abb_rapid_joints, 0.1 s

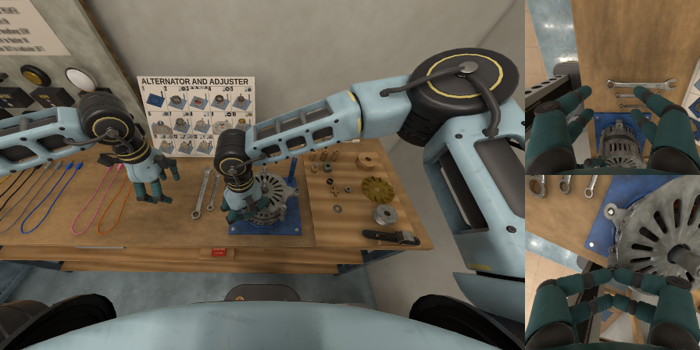R joints 105 5 -110 104 -74 70 -27, 332 44 112, -7 -4 -100, 49 -87 0, 1, tips 19 -8 108, 19 9 108, -19 7 108, -19 -6 108. L joints 108 72 -108 128 -86 86 54, 379 260 164, 1 0 -100, 100 0 1, 55, tips 19 35 132, 19 -36 131, -19 -35 131, -19 35 131. Torso joints 739. Base. Head 0 54. Camera 126 2 577, 58 0 -81, 0 -100 0
T_ROB_R: MoveAbsJ [105.5,5.1,-110.5,104.0,-74.1,70.4,-26.9], vmax, fine, tool0;
T_ROB_R: g_MoveTo 0.6;
T_ROB_R: Set_thumb [18.6,-7.9,108.4];
T_ROB_R: Set_index [18.6,8.9,108.3];
T_ROB_R: Set_middle [-18.6,6.8,107.9];
T_ROB_R: Set_ring [-18.6,-5.9,107.8];
T_ROB_L: MoveAbsJ [108.3,72.5,-107.6,127.9,-86.2,86.3,54.3], vmax, fine, tool0;
T_ROB_L: g_MoveTo 54.8;
T_ROB_L: Set_thumb [18.7,35.5,131.5];
T_ROB_L: Set_index [18.6,-35.6,131.3];
T_ROB_L: Set_middle [-18.6,-35.2,131.1];
T_ROB_L: Set_ring [-18.6,34.6,131.1];
Set_torso [739.2];
Set_base [0.0,0.0,0.0];
Set_head [0.1,54.4];

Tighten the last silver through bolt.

T_ROB_R: MoveAbsJ [105.9,4.9,-111.1,104.1,-73.3,68.8,-14.3], vmax, fine, tool0;
T_ROB_R: g_MoveTo 0.0;
T_ROB_R: Set_thumb [18.5,-4.9,106.4];
T_ROB_R: Set_index [18.6,2.9,105.3];
T_ROB_R: Set_middle [-18.6,2.8,105.9];
T_ROB_R: Set_ring [-18.6,-3.8,106.1];
T_ROB_L: MoveAbsJ [108.3,72.4,-107.6,127.9,-86.1,86.4,54.3], vmax, fine, tool0;
T_ROB_L: g_MoveTo 54.6;
T_ROB_L: Set_thumb [18.7,36.1,131.4];
T_ROB_L: Set_index [18.6,-35.5,131.4];
T_ROB_L: Set_middle [-18.6,-35.1,131.3];
T_ROB_L: Set_ring [-18.6,34.3,131.2];
Set_base [-0.1,0.1,0.0];
Set_head [0.0,54.4];
